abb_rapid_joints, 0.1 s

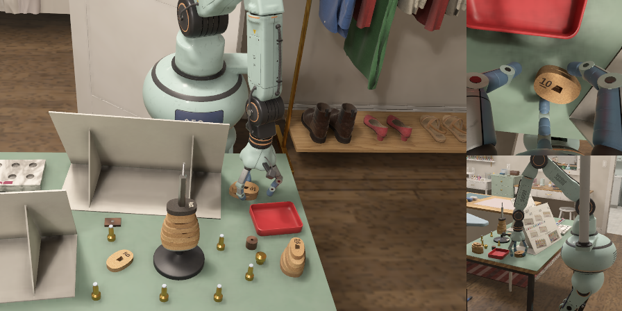R joints -19 38 125 -8 12 135, 360 131 26, 1 0 -100, -32 -95 -1, 70, tips 0 -43 147, 38 22 146, -37 22 146. Torso joints 310. Base. Camera 1527 -155 991, -80 15 -58, 12 99 9
MoveAbsJ [-19.0,38.0,125.0,-7.6,11.9,134.8], vmax, fine, tool0;
g_MoveTo 70.3;
Set_thumb [0.0,-43.2,146.5];
Set_index [37.6,22.0,146.5];
Set_middle [-37.0,21.6,146.4];
Set_torso [310.1];
Set_base [0.0,0.0,0.0];

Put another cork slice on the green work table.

MoveAbsJ [-19.0,38.0,125.1,-7.8,11.7,135.0], vmax, fine, tool0;
g_MoveTo 73.9;
Set_thumb [0.0,-43.5,146.8];
Set_index [37.8,22.0,146.8];
Set_middle [-39.8,24.1,146.7];
